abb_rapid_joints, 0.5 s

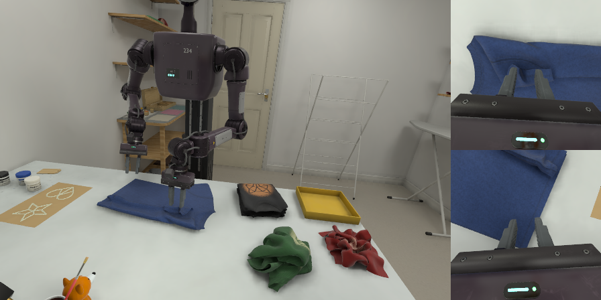R joints -38 36 -24 126 2 -57 14, 285 -162 78, 37 9 -92, 44 -89 9, 30. L joints -5 6 -16 99 -24 -85 40, 420 121 62, 12 0 -99, 0 -100 0, 30. Torso joints 828. Base. Camera 1092 451 548, -91 -22 -34, -26 96 7
T_ROB_R: MoveAbsJ [-37.7,35.9,-24.4,126.3,2.3,-57.1,13.8], vmax, fine, tool0;
T_ROB_R: g_MoveTo 30.2;
T_ROB_L: MoveAbsJ [-5.3,5.7,-15.8,98.7,-23.8,-84.9,40.3], vmax, fine, tool0;
T_ROB_L: g_MoveTo 30.2;
Set_torso [828.0];
Set_base [0.0,0.0,0.0];

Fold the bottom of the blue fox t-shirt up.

T_ROB_R: MoveAbsJ [-37.0,34.6,-18.0,125.4,-18.0,-59.6,13.6], vmax, fine, tool0;
T_ROB_L: MoveAbsJ [0.6,3.7,-15.3,87.1,-23.2,-83.2,38.4], vmax, fine, tool0;
Set_base [-0.1,0.0,0.0];
